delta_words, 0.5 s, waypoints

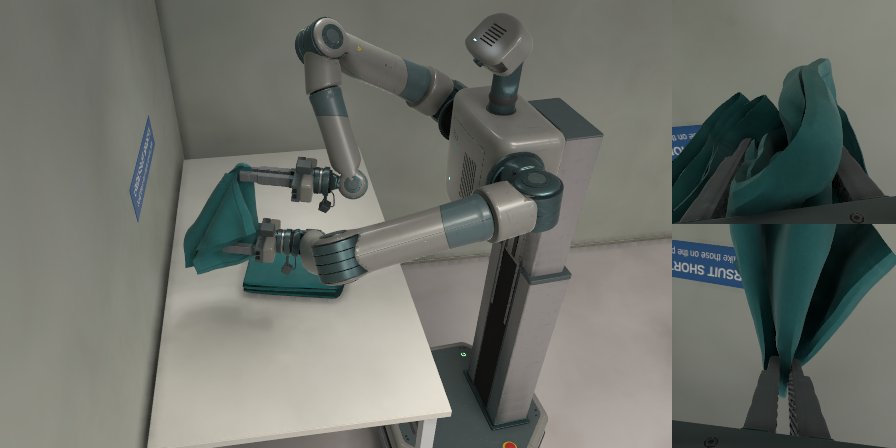R -221 744 1185, -99 -7 7, -7 0 -100, 10. L -324 937 1195, -99 -7 7, -7 0 -100, 69. Base. Camera 2007, 0 60 80, 100 1 0

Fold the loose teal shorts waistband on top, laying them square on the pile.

R right 8 down 9 away 30 tipnear 1 tipright 11 close 5 L right 65 down 19 away 25 tipnear 1 tipright 11 B500500500
